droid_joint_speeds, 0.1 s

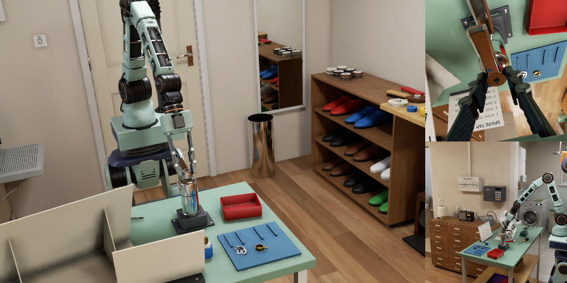R joints -12 15 -5 124 -10 16 18, 533 45 203, 44 -1 -90, 3 100 0, 33. Torso joints 442. Base. Camera 1865 -289 838, -88 29 -37, 34 94 -8

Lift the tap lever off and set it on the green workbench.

[0.09, -0.21, 0.05, -0.05, 0.07, 0.19, -0.12, 0.86, -0.001, 0.000, 0.000, 0.00]
